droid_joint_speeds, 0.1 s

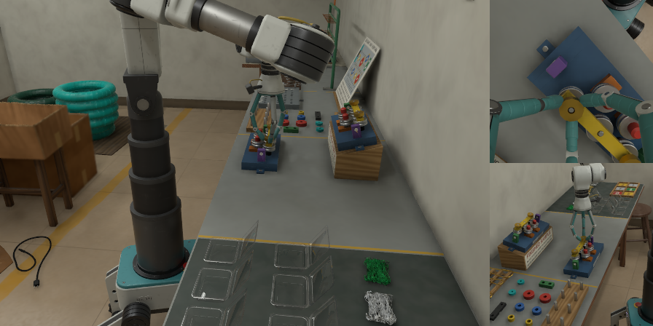R joints 71 33 -99 132 65 -87 12, 369 -18 84, 0 1 -100, 0 100 1, 23, tips 0 -17 198, 15 9 199, -16 10 199. Torso joints 396. Base. Camera 102 -1157 544, 15 89 -42, 99 -16 0

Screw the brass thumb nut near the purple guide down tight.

[-0.26, 0.05, 0.23, 0.04, -0.15, -0.13, 2.04, 0.96, 0.000, 0.011, -0.010, -0.020, -0.009, -0.010, 0.021, -0.011, -0.010, 0.003, 0.000, 0.000, 0.00]
